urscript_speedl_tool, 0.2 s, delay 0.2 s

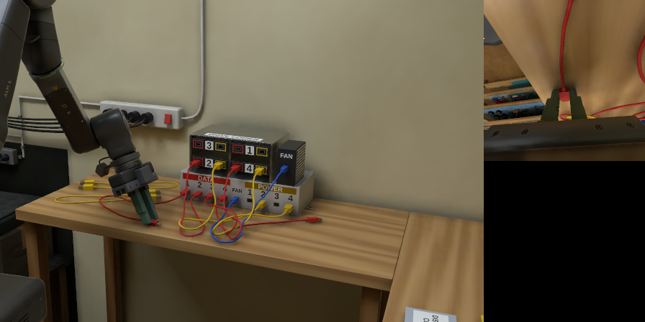R -201 477 1194, 39 90 -20, 45 0 89, 16. Camera 494, 1 27 96, 100 -2 0

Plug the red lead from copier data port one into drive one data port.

speedl(in_tool([-0.085, -0.048, -0.110, -0.06, 0.00, -0.16]), a=5)
rq_move(255)
